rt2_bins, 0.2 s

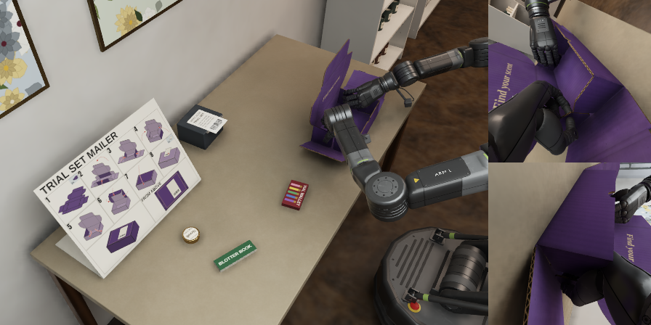R 581 -105 21, 78 -6 -62, 7 100 0, 0, tips 16 35 123, 22 47 124, 4 50 124, -12 51 121, -28 50 109. L 556 119 38, 34 2 -94, -7 100 0, 0, tips 17 -35 106, 19 -51 108, 7 -45 63, -10 -43 56, -22 -42 51. Base. Camera 170 1196 1089, 38 -57 -73, -83 -55 0

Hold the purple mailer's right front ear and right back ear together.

0 128 128 128 128 128 128 255 128 128 128 128 128 128 128 128 128 128 128 128 128 128 128 128 129 144 128 128 128 247 128 130 128 128 124 129 128 128 129 128 128 128 128 128 128 128 128 128
